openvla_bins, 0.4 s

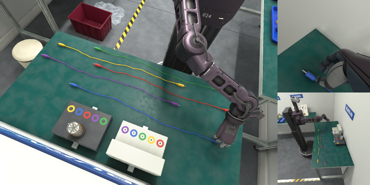R 342 195 664, 1 47 89, -39 82 -43, 13, tips 13 27 104, 20 52 105, 5 52 105, -8 34 55, -18 33 50. Base. Camera 713, 6 -44 -90

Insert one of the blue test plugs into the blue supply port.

131 134 135 128 127 126 53 127 121 130 129 132 129 128 131 129 128 128 129 128 128 129 128 128 128
